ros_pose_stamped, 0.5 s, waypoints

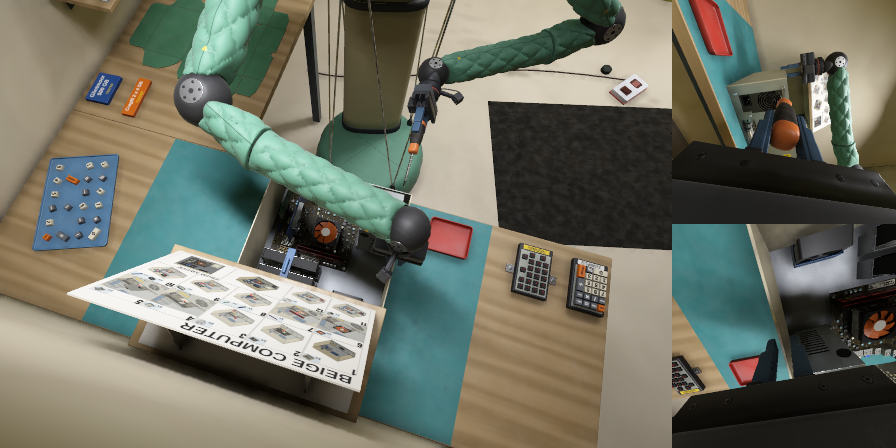R 810 20 162, 0 0 -100, -24 -97 0, 19. L 451 83 159, 97 -24 0, -9 -35 93, 29. Base. Camera 1102 -98 1138, -36 -3 -93, -5 100 -1
right_pose: {position: {x: 0.8101, y: 0.0199, z: 0.1625}, orientation: {x: 0.993, y: -0.121, z: -0.002, w: 0.001}}
right_gripper: {position: 0.0185}
left_pose: {position: {x: 0.4507, y: 0.0826, z: 0.1590}, orientation: {x: 0.627, y: 0.327, z: 0.530, w: 0.468}}
left_gripper: {position: 0.0286}
base: {forward: 0.0000, left: 0.0000, turn_left: 0.000}

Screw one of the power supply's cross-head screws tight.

right_pose: {position: {x: 0.8097, y: 0.0201, z: 0.1618}, orientation: {x: 0.993, y: -0.122, z: -0.001, w: 0.001}}
right_gripper: {position: 0.0000}
left_pose: {position: {x: 0.4510, y: 0.0826, z: 0.1592}, orientation: {x: 0.626, y: 0.327, z: 0.531, w: 0.468}}
left_gripper: {position: 0.0001}
